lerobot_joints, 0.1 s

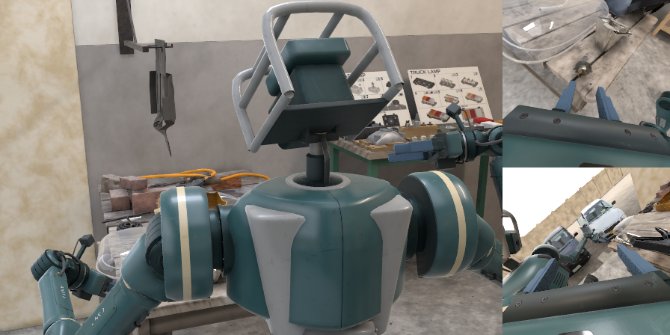R joints 15 49 39 127 -47 84 2, 296 -250 412, 25 96 -13, 88 -28 -38, 110. L joints 11 36 15 86 -99 80 -63, 503 372 54, 52 -62 -58, -77 -64 -1, 38. Torso joints 223. Base. Camera -786 235 694, 95 -15 -26, -16 -99 -2
{"right_j1.pos": 15.5, "right_j2.pos": 49.4, "right_j3.pos": 39.1, "right_j4.pos": 127.3, "right_j5.pos": -47.1, "right_j6.pos": 83.7, "right_j7.pos": 2.4, "right_grip.pos": 100, "left_j1.pos": 10.5, "left_j2.pos": 36.3, "left_j3.pos": 14.9, "left_j4.pos": 86.4, "left_j5.pos": -99.3, "left_j6.pos": 80.2, "left_j7.pos": -62.5, "left_grip.pos": 35, "t1.pos": 223.3, "forward.pos": 0.0, "left.pos": 0.0, "turn_left.pos": 0.0}

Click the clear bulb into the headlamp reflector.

{"right_j1.pos": 15.5, "right_j2.pos": 49.4, "right_j3.pos": 39.1, "right_j4.pos": 127.3, "right_j5.pos": -47.1, "right_j6.pos": 83.7, "right_j7.pos": 2.4, "right_grip.pos": 100, "left_j1.pos": 11.3, "left_j2.pos": 36.0, "left_j3.pos": 14.2, "left_j4.pos": 85.7, "left_j5.pos": -99.7, "left_j6.pos": 79.8, "left_j7.pos": -62.6, "left_grip.pos": 35, "t1.pos": 223.3, "forward.pos": 0.0, "left.pos": 0.0, "turn_left.pos": 0.0}
